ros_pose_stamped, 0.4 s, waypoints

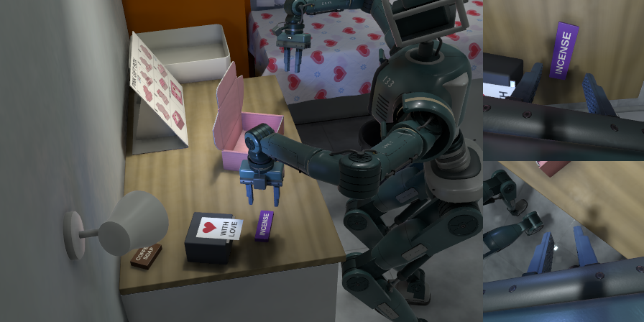R 424 -290 181, 2 33 -94, 91 -40 -11, 30. L 435 317 105, 0 -2 -100, -100 1 0, 59. Base. Camera 225 1429 1102, 18 -78 -60, -98 -18 -7
right_pose: {position: {x: 0.4237, y: -0.2905, z: 0.1811}, orientation: {x: -0.830, y: -0.532, z: -0.099, w: 0.133}}
right_gripper: {position: 0.0298}
left_pose: {position: {x: 0.4348, y: 0.3173, z: 0.1049}, orientation: {x: 0.705, y: -0.709, z: 0.007, w: 0.007}}
left_gripper: {position: 0.0588}
base: {forward: 0.0000, left: 0.0000, turn_left: 0.000}

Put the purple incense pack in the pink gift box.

right_pose: {position: {x: 0.4238, y: -0.2905, z: 0.1809}, orientation: {x: -0.830, y: -0.532, z: -0.099, w: 0.133}}
left_pose: {position: {x: 0.4344, y: 0.3157, z: 0.0154}, orientation: {x: 0.705, y: -0.709, z: 0.007, w: 0.007}}
left_gripper: {position: 0.0580}
base: {forward: 0.0000, left: -0.0001, turn_left: 0.000}
